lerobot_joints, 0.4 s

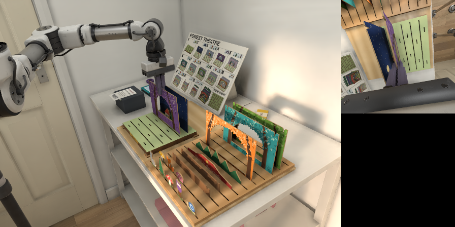R joints -67 95 88 103 -97 -89 53, 725 118 178, 0 -4 -100, -100 -1 0, 2. Torso joints 682. Base. Camera 344 -685 591, 39 77 -50, 86 -50 -9
{"j1.pos": -66.5, "j2.pos": 94.9, "j3.pos": 88.2, "j4.pos": 103.2, "j5.pos": -97.2, "j6.pos": -89.1, "j7.pos": 52.8, "grip.pos": 2, "t1.pos": 681.6, "forward.pos": 0.0, "left.pos": 0.0, "turn_left.pos": 0.0}

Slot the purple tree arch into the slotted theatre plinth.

{"j1.pos": -66.5, "j2.pos": 94.3, "j3.pos": 88.7, "j4.pos": 103.3, "j5.pos": -96.5, "j6.pos": -88.7, "j7.pos": 52.8, "grip.pos": 0, "t1.pos": 681.6, "forward.pos": 0.0, "left.pos": 0.0, "turn_left.pos": 0.0}
